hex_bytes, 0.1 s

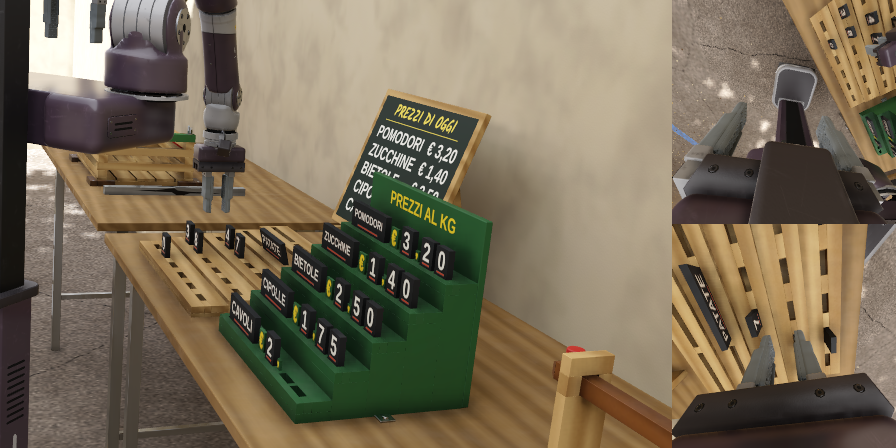R -205 406 1855, 1 100 -1, -92 1 -38, 28. L -499 91 1838, 0 100 0, 93 0 -37, 94. Base. Camera 545, 2 22 98, 100 -9 0

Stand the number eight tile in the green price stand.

70783788C7F67E9802B48800800800800800800000800800800
